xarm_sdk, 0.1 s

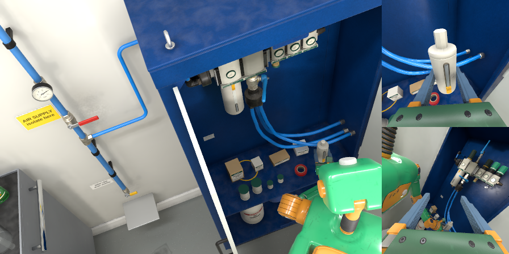R 280 -86 675, 0 100 -7, 91 3 41, 80. L 519 191 263, 86 37 -36, 40 -92 1, 46. Camera -425 13 1874, 43 41 -80, 45 -87 -20
right.set_servo_cartesian([279.9, -85.5, 675.3, 99.7, -65.7, 171.4])
right.set_gripper_position(850)
left.set_servo_cartesian([518.5, 190.7, 262.9, 178.8, -69.1, 24.8])
left.set_gripper_position(490)

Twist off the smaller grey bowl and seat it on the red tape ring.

right.set_servo_cartesian([279.7, -86.0, 671.3, 99.8, -65.7, 171.2])
left.set_servo_cartesian([518.6, 191.4, 259.5, 178.8, -69.2, 24.8])
left.set_gripper_position(384)
